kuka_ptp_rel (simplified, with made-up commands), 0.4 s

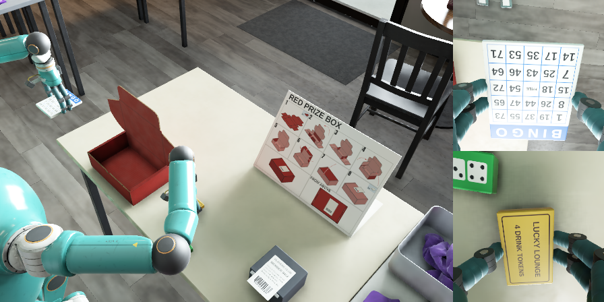R joints 112 83 -71 107 99 -90 -40, 516 -274 829, 1 0 -100, 0 100 0, 52, tips 0 -36 145, 12 33 147, -12 33 147. L joints 129 97 -66 114 116 -107 -36, 427 310 973, 0 1 -100, -3 100 1, 94, tips 0 58 146, 12 -53 147, -12 -52 147. Torso joints 307. Base. Camera 37 -922 1913, 50 49 -72, 71 -70 2

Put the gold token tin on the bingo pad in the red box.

R: PTP_REL {A1 4.67, A2 0.04, A3 3.24, A4 -2.40, A5 3.70, A6 -6.96, A7 -0.43}
R: GRIP(36.9)
L: GRIP(78.7)
L: SET_middle({middle_x 0.0, middle_y 1.2, middle_z 0.0})
